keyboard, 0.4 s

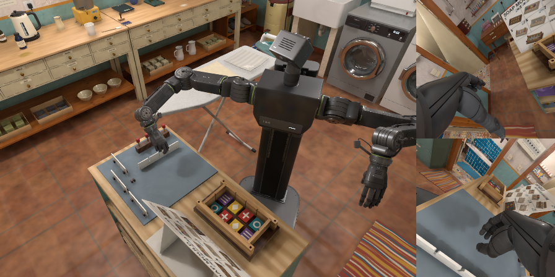R -243 999 958, 3 100 1, 65 -1 -76, 15, tips 12 26 105, 20 53 105, 5 53 105, -8 34 55, -18 33 50. L 518 818 566, 0 100 0, 38 0 93, 81, tips 13 10 103, 18 -89 104, 3 -90 105, -11 -90 102, -24 -88 86. Base. Camera 1936, -1 70 72, 100 2 0

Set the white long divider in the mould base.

R> a17 f19 w18 k1 j1
